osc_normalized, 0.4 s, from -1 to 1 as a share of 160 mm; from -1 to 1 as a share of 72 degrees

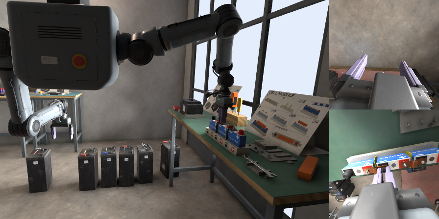R 229 -672 936, 0 0 -100, -99 -14 0, 12. L 454 258 751, 0 0 -100, 0 -100 0, 94. Base. Camera -770 -295 1175, 98 -7 -19, -6 -100 3

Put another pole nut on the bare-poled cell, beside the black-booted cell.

[-0.002, 0.001, 0.042, -0.001, 0.000, 0.028, 0.43, 0.000, 0.000, 0.000, 0.000, 0.000, 0.000, -1.00, 0.000, 0.000, 0.000]
